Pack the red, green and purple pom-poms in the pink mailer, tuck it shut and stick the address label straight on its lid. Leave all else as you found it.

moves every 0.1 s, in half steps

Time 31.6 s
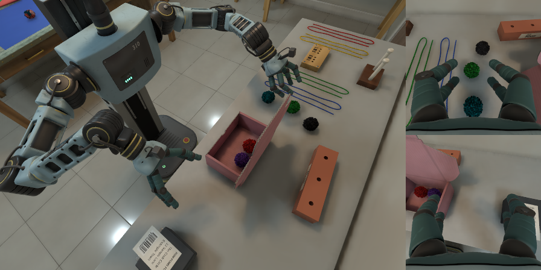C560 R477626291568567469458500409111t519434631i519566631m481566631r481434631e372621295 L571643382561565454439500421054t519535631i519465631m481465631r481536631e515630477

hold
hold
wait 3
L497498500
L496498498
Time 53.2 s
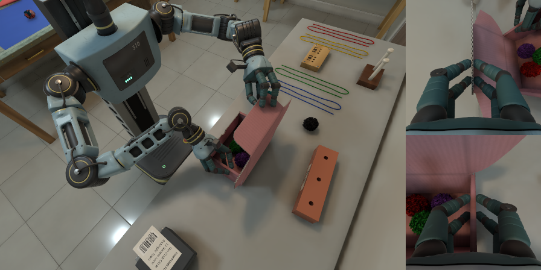C560 R506657309559567455439500421007t519488631i519512631m481512632r481487631e406635302 L535613339515537408464588530001t519507631i519489631m481490632r481508632e519629456

Rt500489500i500510500m500511500r500490500 Lt500512500i500490500m500490499r500512500
Rt500486500i500514500m500515500r500487500 Lt500519500i500481500m500481498r500518499
Rt500490500i500511500m500512500 Lt500515500i500484500m500485499
Rr500494500 Li500491501m500491500
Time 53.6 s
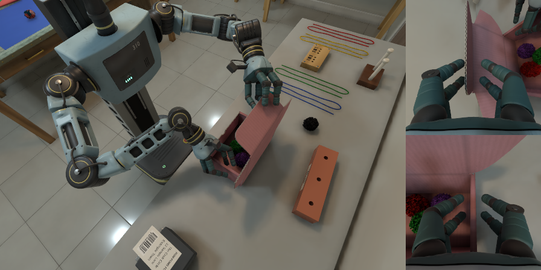C560 R506657309559567455439500421029t519477631i519522631m481522632r481478631e406635302 L535613339515537408464588530027t519521631i519478631m481479631r481520631e519629456

Li500499500m500498500r500504500
hold
R496494501 L498498504
R491486505 L499496511i500501500
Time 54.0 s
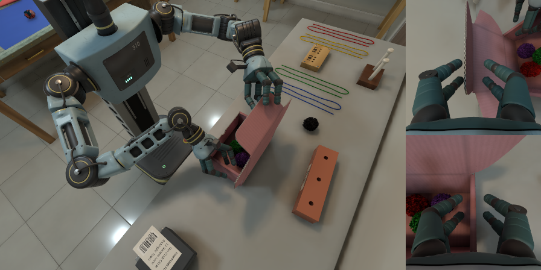C560 R506656309559567455439500421035t519474631i519526631m481526632r481474631e406635302 L535613339515537408464588530036t519526631i519473631m481474631r481526631e519629456

R485472510500498500500 L501492523
R479458516 L505488536
R477446513498492501500 L507486547500500503500
R478442506497486503500 L506486553
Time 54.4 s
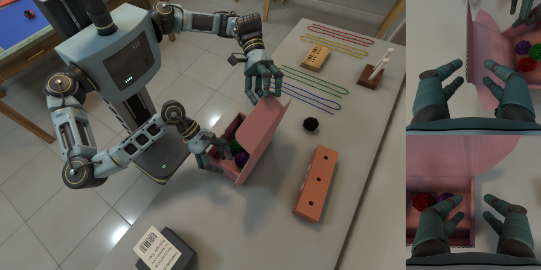C560 R503649311560567456442499419035t519474631i519526631m481526632r481474631e405633301 L536612345515537408463588530036t519526631i519474631m481474631r481526631e519629461

R485440495493476504500 L508484554500498503500
R488444484491468505500e470468481 L509484550501498504500
R492448475490462506500e464466481 L514488543504496507500
R493450471490458506500 L518494532506496513500
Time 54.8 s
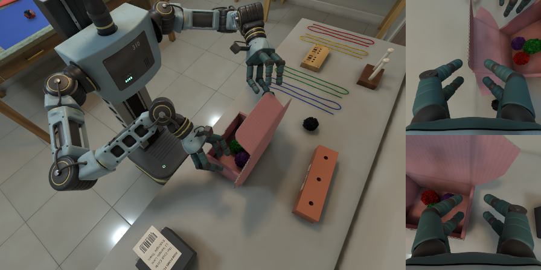C560 R502641309565567463455494411035t519474631i519526631m481526632r481474631e401628298 L538609353515538409461587530036t519526631i519474631m481474631r481526631e518628468

R494452468490456506500 L524498521510492518500
R495456467490456506500 L529502512514490522500
R495456467490456506500 L531506505517490525500
R498460467490458506500 L530510501517490525500
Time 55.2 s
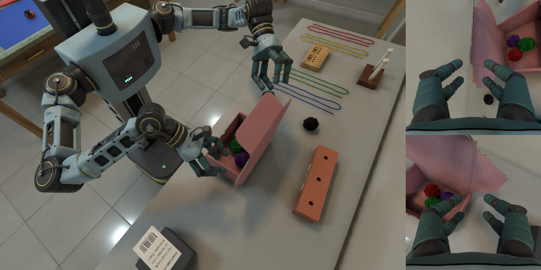C560 R501633304570568477481487403035t519474631i519526631m481527632r481474631e395624296 L543610355514546412449579534036t519526631i519474631m481474631r481526631e519625466

R498462467490458506500 L530512501517488525500
R499464466488456505500 L530514501518488527500
R502466466488456505500 L530514501518488527500
R504470465488456505500 L530512501517490525500
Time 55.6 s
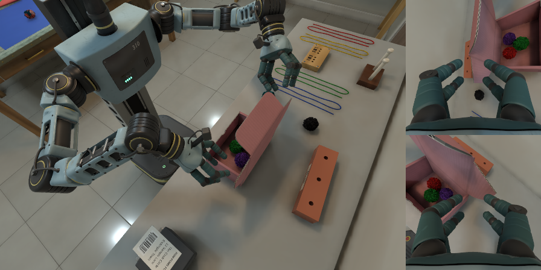C560 R501627298571569491507480402035t519474631i519526631m481527632r481474631e393621295 L549613355511557419435566537036t519526631i519474631m481474631r481526631e520622461

R508472466488456505500 L530514501517490525500
R511474467487456506500 L530516501517488525500
R513476467488458508500 L530514501517488525500
R516478467488458508500 L530516501517488525500
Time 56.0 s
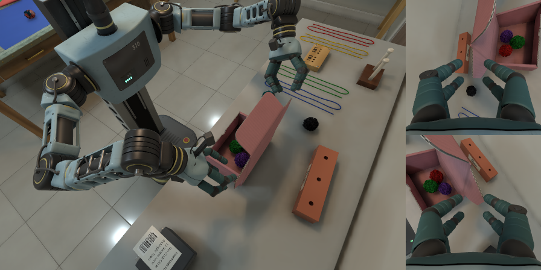C560 R504622292569573506535474410035t519474631i519526631m481527632r481474631e397618296 L555616355506567426422549539036t519526631i519474631m481474631r481526631e520619455

R520482469490458506500 L530514501517490525500
R525484470488458505500 L527514500518490524500
R521488476490464504500 L524512500516490521500
R517490483491474502500 L517508501510492515500
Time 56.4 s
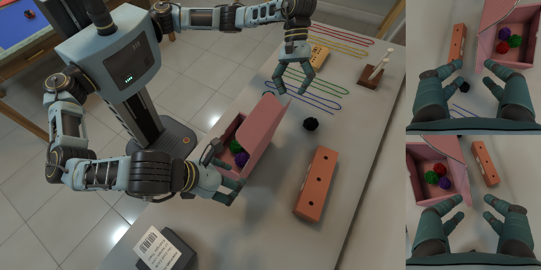C560 R508620287563575518556471423035t519474631i519526631m481527632r481474631e407614299 L560619355499575434414533538036t519526631i519474631m481474631r481526631e520614447

R509494489494484502500 L510504502506494510500
hold
hold
hold
hold
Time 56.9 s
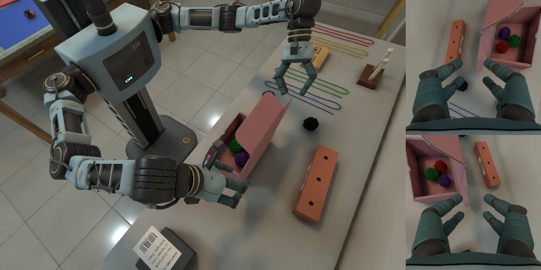C560 R509619286562576519560470426035t519474631i519526631m481527632r481474631e411612300 L561619355498576435412529537036t519526631i519474631m481474631r481526631e519613445

R502506506 L495506497
R506516513 L491516492
R513532521499500498500 L483532483
R517544528 L479544476499498498500
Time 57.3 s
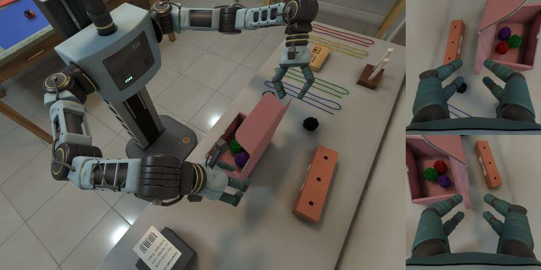C560 R510623288562576519560469426035t519474631i519526631m481527632r481474631e411613300 L559623353498576435412530537036t519526631i519474631m481474631r481526631e519614445

R521548530e498522501 L478548474
R518546527 L479544476
R513532521 L484534482
R508520515 L488522489
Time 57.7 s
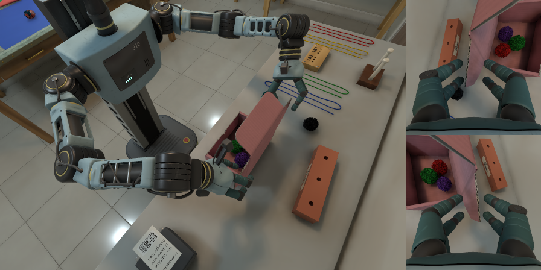C560 R513630292562576519560469426035t519474631i519526631m481527632r481474631e411617300 L556630349499576435412530536036t519526631i519474631m481474631r481526631e519619445

R502510509 L493510495
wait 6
L497498503
hold
hold
hold
Rt500505500i500495500m500494500r500505500 Lt500495500i500505500m500505500r500495500
